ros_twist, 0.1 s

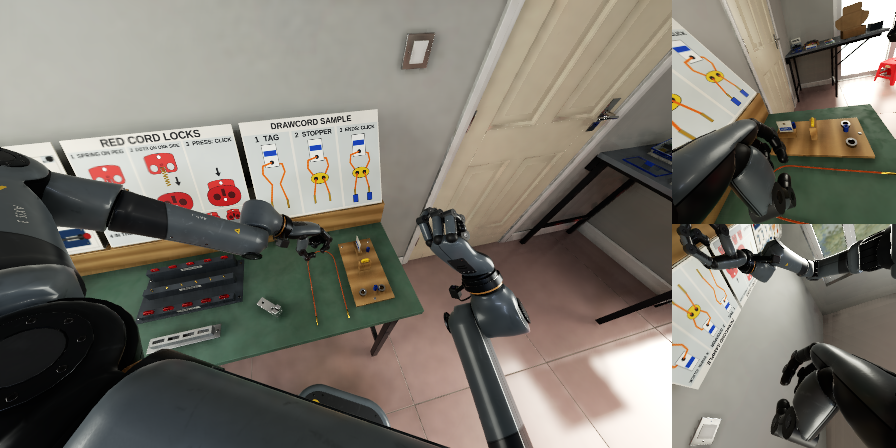R 497 -108 1132, 92 16 35, -31 85 43, 9, tips 17 29 107, 25 64 109, 6 44 75, -13 40 67. L 475 169 892, -17 -29 -94, -85 53 -1, 5, tips 18 -31 108, 25 -61 109, 6 -44 75, -13 -40 67. Base. Head 15 49. Camera 126 20 1455, 64 17 -75, 26 -97 0

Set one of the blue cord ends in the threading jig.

right_twist: {linear: {x: 0.035, y: 0.007, z: -0.070}, angular: {x: 0.30, y: 0.74, z: -0.03}}
right_gripper: {position: 0.009}
right_thumb: {thumb_x: 0.000, thumb_y: 0.000, thumb_z: 0.000}
right_index: {index_x: 0.000, index_y: 0.000, index_z: 0.000}
right_middle: {middle_x: 0.000, middle_y: 0.000, middle_z: 0.000}
right_ring: {ring_x: 0.000, ring_y: 0.000, ring_z: 0.000}
left_twist: {linear: {x: 0.000, y: 0.000, z: 0.000}, angular: {x: 0.00, y: 0.00, z: 0.00}}
left_gripper: {position: 0.005}
left_thumb: {thumb_x: 0.000, thumb_y: 0.000, thumb_z: 0.000}
left_index: {index_x: 0.000, index_y: 0.000, index_z: 0.000}
left_middle: {middle_x: 0.000, middle_y: 0.000, middle_z: 0.000}
left_ring: {ring_x: 0.000, ring_y: 0.000, ring_z: 0.000}
cmd_vel: {linear: {x: 0.000, y: 0.000}, angular: {z: 0.00}}
head: {pan: 0.00, tilt: 0.00}
